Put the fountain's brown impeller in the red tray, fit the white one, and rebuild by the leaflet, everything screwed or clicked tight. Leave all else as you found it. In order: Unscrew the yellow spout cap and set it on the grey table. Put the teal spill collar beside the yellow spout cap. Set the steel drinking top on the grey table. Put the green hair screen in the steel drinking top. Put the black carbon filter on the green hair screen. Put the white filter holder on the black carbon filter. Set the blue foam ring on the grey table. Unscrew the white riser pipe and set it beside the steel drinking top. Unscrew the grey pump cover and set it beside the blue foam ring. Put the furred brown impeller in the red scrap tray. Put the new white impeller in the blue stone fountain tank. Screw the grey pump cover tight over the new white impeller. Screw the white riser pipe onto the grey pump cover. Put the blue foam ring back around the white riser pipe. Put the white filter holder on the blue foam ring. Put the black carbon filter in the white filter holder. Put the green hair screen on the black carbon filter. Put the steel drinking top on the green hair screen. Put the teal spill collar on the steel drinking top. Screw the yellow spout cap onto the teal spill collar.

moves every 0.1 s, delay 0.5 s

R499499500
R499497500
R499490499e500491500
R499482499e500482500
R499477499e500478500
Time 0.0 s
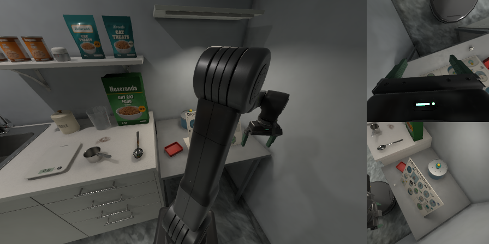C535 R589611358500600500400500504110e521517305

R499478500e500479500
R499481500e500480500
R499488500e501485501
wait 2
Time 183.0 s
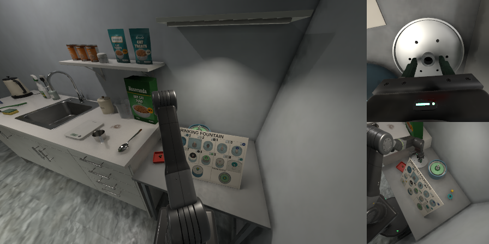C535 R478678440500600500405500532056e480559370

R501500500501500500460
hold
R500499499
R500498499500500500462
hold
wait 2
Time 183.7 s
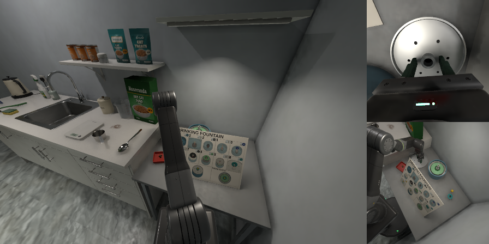C535 R478679440500600500405500531038e480559370

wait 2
R501488499
R503475499
R507460499
R512450500
R518447501
R524451502
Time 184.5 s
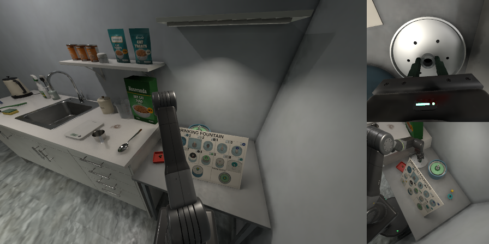C535 R478677440500600500405500531036e480558369

R534458503
R542466504
R548474504
R551480504
R553486505
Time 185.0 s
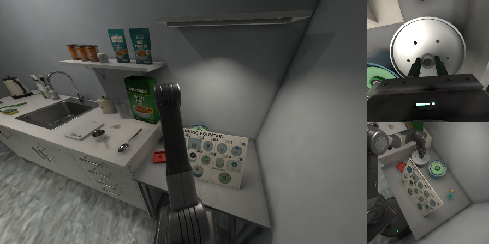C535 R485652441500600500405500531036e487547361

R554492505
R553497505
R547500504
R531506502
R515509501
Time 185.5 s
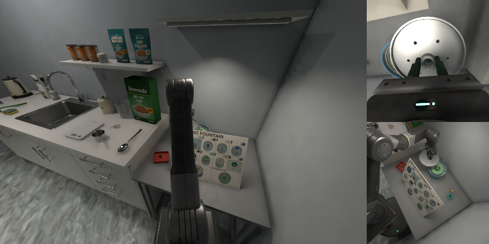C535 R512639444500600500405500531036e500544359

R504507500
R500502499
hold
hold
hold
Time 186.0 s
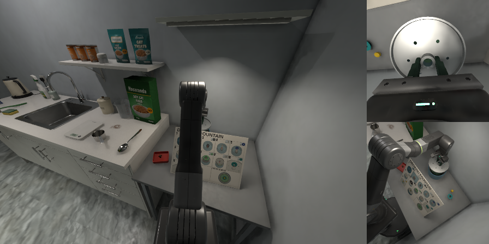C535 R533641447500600500405500531036e509548363

hold
hold
R499499499
hold
R499498499
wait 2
R500504499
R500509499
R500508499
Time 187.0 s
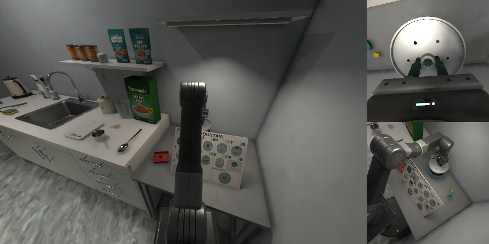C535 R532642447500600500405500532036e509548363

R499504499
R499503499
R500503499
hold
hold
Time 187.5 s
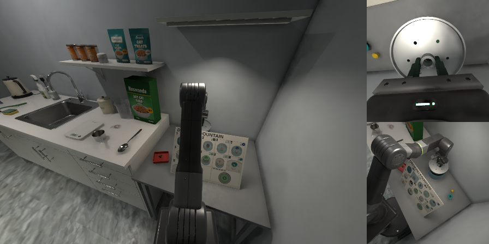C535 R532645446500600500405500531036e510549364

hold
R499507499
R499516499
R500517499
R500513499
R500509499
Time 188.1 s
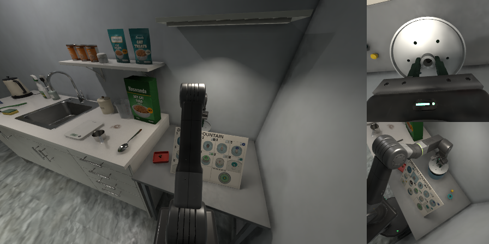C535 R532647447500600500405500532036e510549365

R500506499
R500504499
R500503499
hold
hold
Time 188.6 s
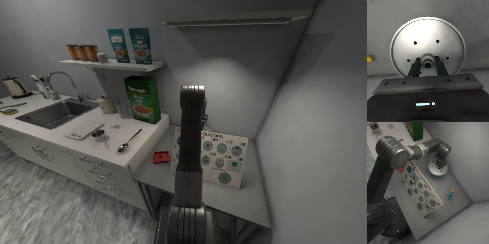C535 R532655446500600500405500531036e510552367

R499500499500500500516
hold
hold
hold
R500499499
hold
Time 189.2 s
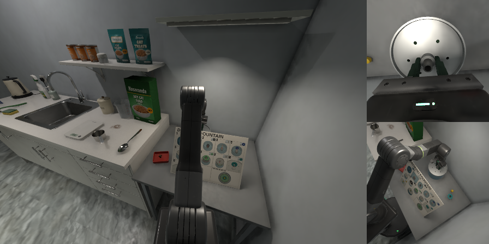C535 R532656447500600500405500532036e510553368

hold
R500489499
R501479499500500500520
R503469498
R508466496
R521477489
R534493483
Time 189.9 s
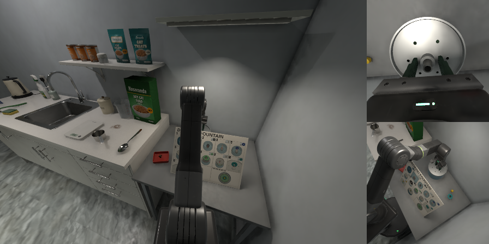C535 R532655446500600500405500531052e510552367

R543503481
R545507479
R545511478
R545513479
R544516480
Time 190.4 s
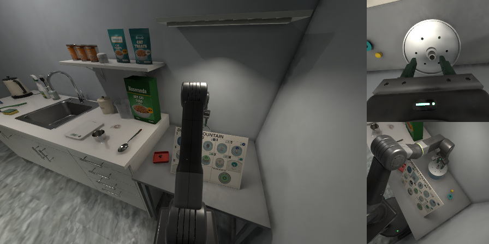C535 R541643443500600500405500532072e514547362

R543519480
R541523480
R540525481
R539526482
R539525482
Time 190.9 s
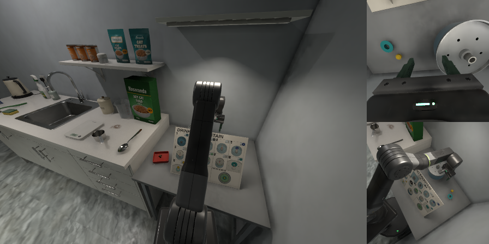C535 R564648433500600500405500531072e527547360

R536524483
R531523485
R520519490
R509514494
R502506498
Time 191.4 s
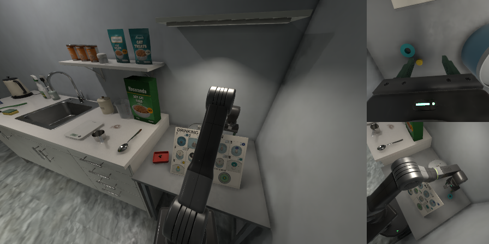C535 R587662423500600500405500531072e541554361

R500501499
hold
hold
R499504499
R499509499
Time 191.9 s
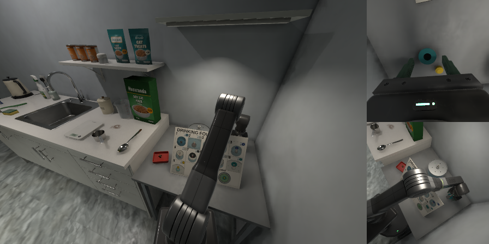C535 R599673417500600500405500531072e548560362

R499511499
R499509499
R499506499
R499504499
hold
hold
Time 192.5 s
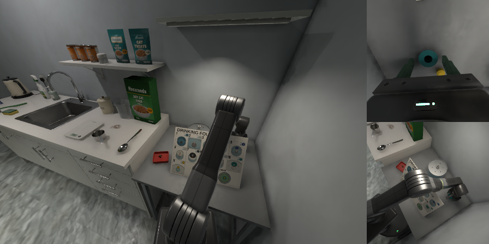C535 R599677417500600500405500531072e549562363

R499499500500500500460
R499499500500500500460
R499499499500500500460
R499499499500500500460
R499499499500500500490
